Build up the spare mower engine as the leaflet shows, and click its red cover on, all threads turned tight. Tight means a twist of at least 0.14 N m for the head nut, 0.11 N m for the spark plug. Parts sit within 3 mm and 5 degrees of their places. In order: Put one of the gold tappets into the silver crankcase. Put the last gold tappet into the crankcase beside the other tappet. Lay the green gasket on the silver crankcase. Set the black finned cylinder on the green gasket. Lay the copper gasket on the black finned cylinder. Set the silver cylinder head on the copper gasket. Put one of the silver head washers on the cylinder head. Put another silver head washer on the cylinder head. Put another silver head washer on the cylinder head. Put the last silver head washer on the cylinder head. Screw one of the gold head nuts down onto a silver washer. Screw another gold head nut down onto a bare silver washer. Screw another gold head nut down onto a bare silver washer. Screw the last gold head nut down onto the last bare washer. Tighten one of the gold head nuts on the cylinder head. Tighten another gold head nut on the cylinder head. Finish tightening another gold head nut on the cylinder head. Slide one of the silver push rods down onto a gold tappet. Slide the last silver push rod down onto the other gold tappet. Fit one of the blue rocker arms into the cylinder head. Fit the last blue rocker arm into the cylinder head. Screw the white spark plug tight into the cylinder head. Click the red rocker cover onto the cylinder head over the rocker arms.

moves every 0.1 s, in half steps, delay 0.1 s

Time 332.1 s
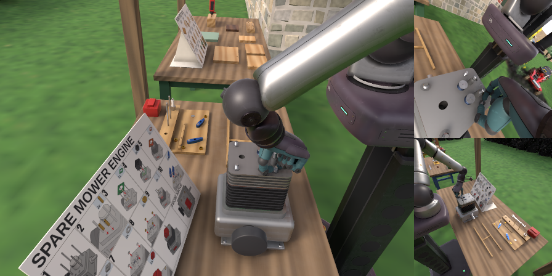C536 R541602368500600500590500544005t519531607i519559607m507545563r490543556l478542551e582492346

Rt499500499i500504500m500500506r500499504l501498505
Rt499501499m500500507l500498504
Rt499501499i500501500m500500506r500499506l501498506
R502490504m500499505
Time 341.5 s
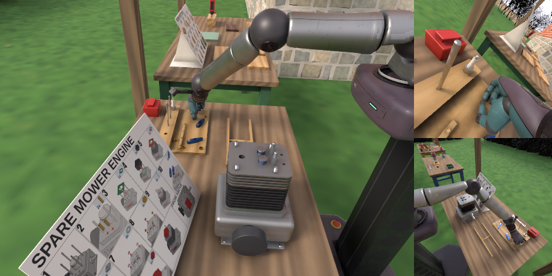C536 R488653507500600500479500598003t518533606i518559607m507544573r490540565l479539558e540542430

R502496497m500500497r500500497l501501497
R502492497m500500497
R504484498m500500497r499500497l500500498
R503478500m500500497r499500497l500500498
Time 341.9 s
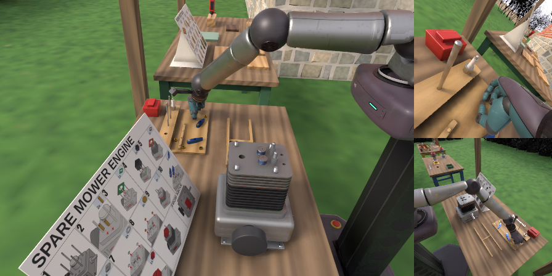C536 R488653506500600500479500598003t518533606i518559608m507544569r491540561l479540555e540542430

R502468501
R500464500m500500497r500501498l500501498
R502468501
R503482500
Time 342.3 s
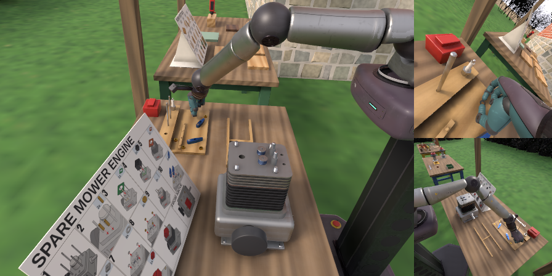C536 R488649506500600500479500598003t518533606i518559608m507544566r490540558l479540552e540538430

Ri501494497m500501498r500501499l500501499
hold
hold
R503496500500488500500r500501499
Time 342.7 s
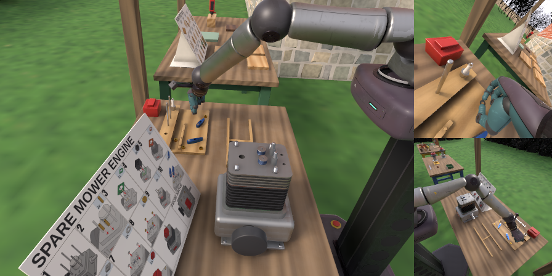C536 R488647506500600500479500598003t518533606i518559608m507545563r490541557l478541551e540536429

R505494496500478500500
R510488490500464500500
R515484482500456503500
R525478468500450503500
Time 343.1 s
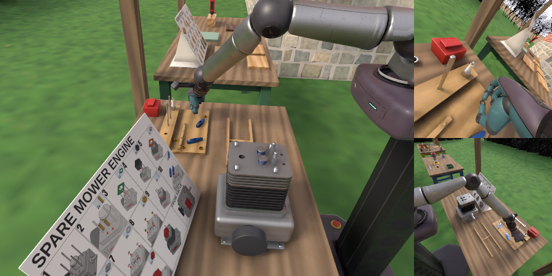C536 R489646506501600500470500595003t518533606i518559608m507545563r490542556l478541551e541533431

R536472452499448502500
R551462431500450500500
R566456410500452500500
R576452395500458500500
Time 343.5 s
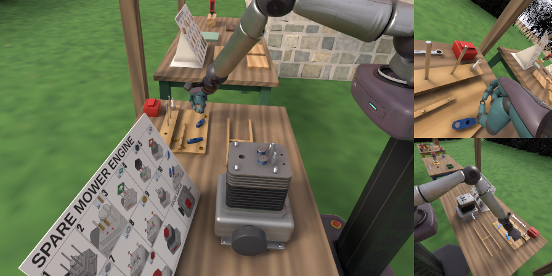C536 R494642500500600500445500583003t518533606i518559608m507545563r490542556l478541551e543521434

R583450385500464500500
R588450386498472499500e525422430
R587450383498478499500e527430416
R587448383498484499500
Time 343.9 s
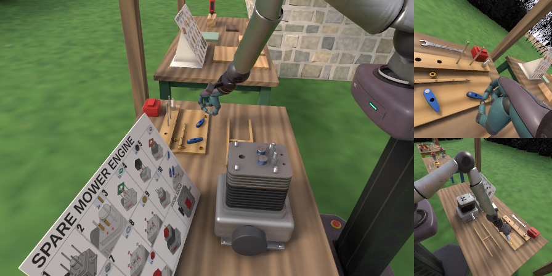C536 R506635482500600501428499570003t518533606i518559608m507545563r490542556l478541551e547506426

R584448381498486499500
R580448380500486500500
R575448379500486500500
R569446377500488500500
